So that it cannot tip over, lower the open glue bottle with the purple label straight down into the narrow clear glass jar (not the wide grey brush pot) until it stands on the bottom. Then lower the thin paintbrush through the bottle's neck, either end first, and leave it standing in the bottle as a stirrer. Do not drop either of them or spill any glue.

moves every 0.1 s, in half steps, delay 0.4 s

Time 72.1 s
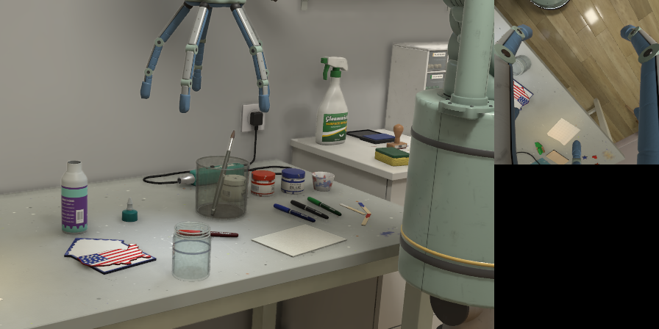C514 R486546553500600500417500445182t500400692i595469692m559581692r441581692l405469692e532452573

hold
R495502506t500506500i494502500m497495500r503495500l506502500
R490504514501498502500t500512500i489504500m493491500r507491500l511504500
R480510531502498506500t500511500i489503500m493491500r507491500l511503500
R471516549504496507500t500508500i490503500m494491500r506491500l510503500
R464520566505494509500t500506500i490503500m494491500r506491500l510503500
R454524575505494511500t500505500i490503500m494491500r506491500l510503500
R454526579506494513500t500506500i490503500m494491500r506491500l510503500
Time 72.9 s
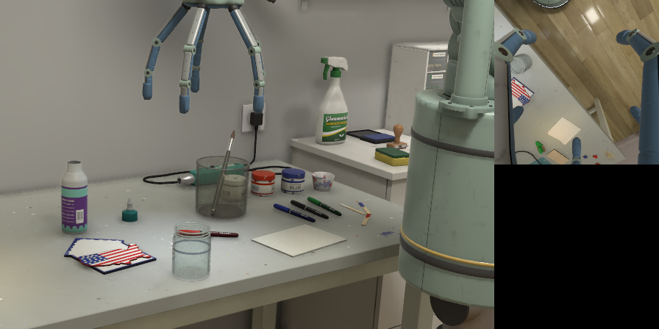C514 R484547557498600501417499444165t500411692i584473692m552572692r448572692l416473692e531452575

R452528582508494512500t500507500i490503500m494491500r506491500l510503500
R452526580506494513500t500508500i490503500m493491500r506491500l510503500
R452526582506494513500t500509500i489503500m493491500r507491500l511503500
R452526582506492513500t500509500i489503500m493491500r507491500l511503500
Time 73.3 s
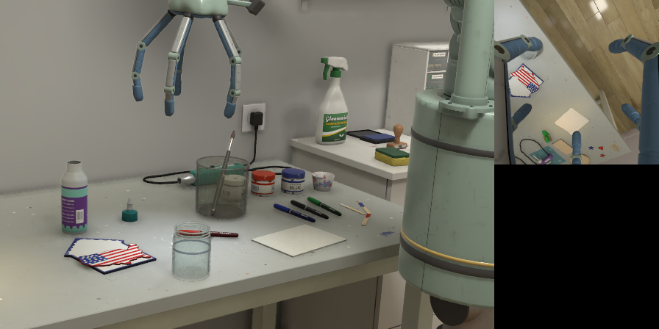C514 R475552573491600504420496440142t500419692i572477692m544561692r456561692l428477692e528454582

R454528581508492512500t500509500i489504500m493491500r507491500l511504500
R452530580509494514500t500509500i489504500m493491500r507491500l511504500
R454530579506494513500t500509500i489504500m493490500r507490500l511504500
R452526582506494513500t500510500i495502500m497496500r503496500l505502500
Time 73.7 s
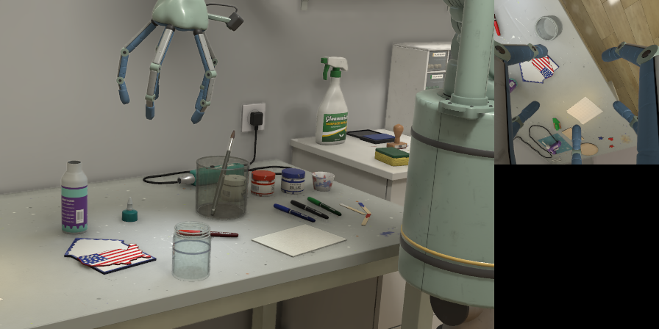C514 R464558590483598508424492436115t500431692i558481692m536549692r464549692l442481692e524458592

R452526582506494513500t500509500i495502500m497496500r503496500l505502500
R450526581507492515500t500511500
R452526580507492515500t500504500i491503499m495493499r505493499l509503499
R452528582508494512500t500514497i479507495m487482495r513482495l521507495
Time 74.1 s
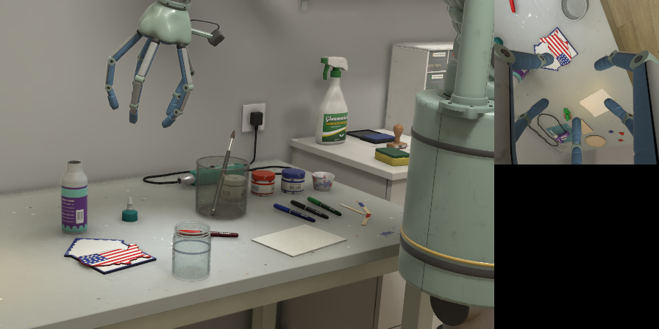C514 R453564608474596511428489432089t500443692i546485692m528538692r472538692l454485692e519463601

R452528582508494512500t500502500i500500499m500500499r500500499l500500499
R452528580507494515500t500501500i509497501m505507501r495507501l491497501
R452528582507494515500
R452528580507494515500t500499500
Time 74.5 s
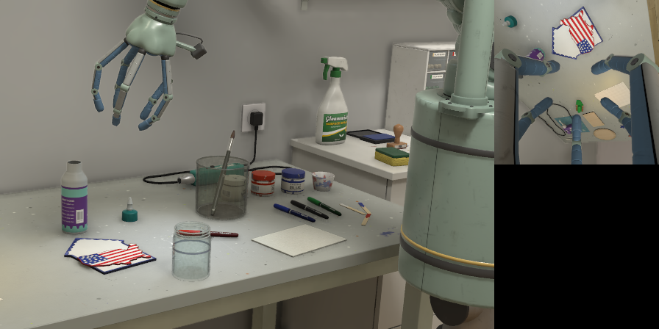C514 R442569626465593514433486427067t500454691i535489690m521530690r478530690l465489690e515470612

R450528583507494515500
R452532582506494513500
R451536578506494513500
R456544573507492515500
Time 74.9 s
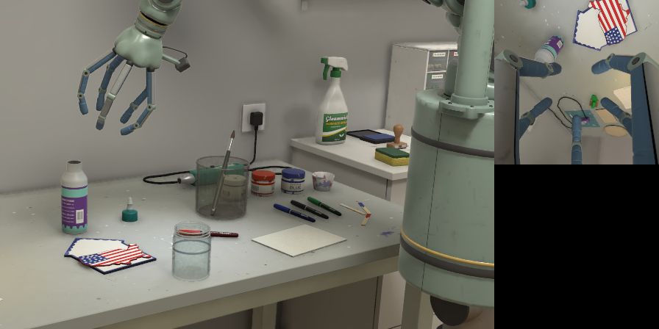C514 R431575644456588517437484424077t500455691i543486691m526536691r474536691l457486691e510480623

R460550567507494515500
R471554553505496511500
R475546539505496511500e495562518
R485536526503496510500
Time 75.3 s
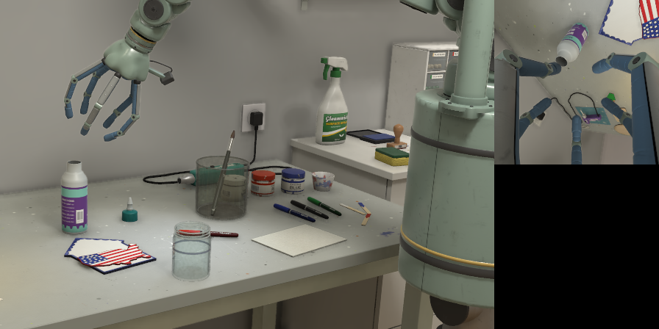C514 R420582661448584518443482420078t500455691i543486691m526536691r474536691l457486691e506493634

R490522514
R494512508
hold
hold
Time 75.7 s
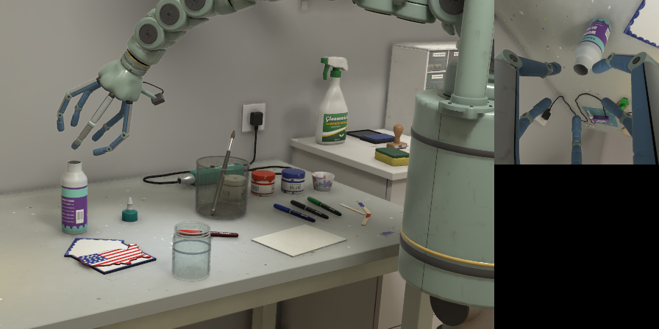C514 R415592670442580519447481417078t500455691i543486691m526536691r474536691l457486691e505507639

R500502500
R499512498503500501500
R497524499
R496540499501500502500
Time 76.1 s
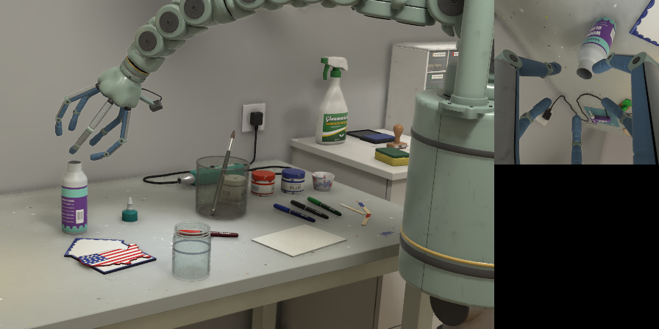C514 R414594671442579519447481417078t500455691i543486691m526536691r474536691l457486691e504509640

R494550502
R496552501501500504500
R499548498
R500534500
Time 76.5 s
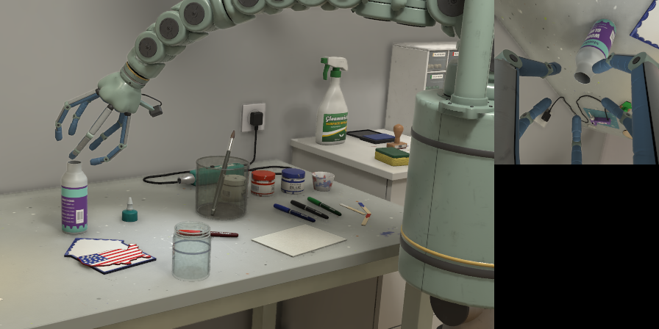C514 R414599671441579519447481417078t500455691i543486691m526536691r474536691l457486691e504513640

R500522500
R502512499
hold
hold
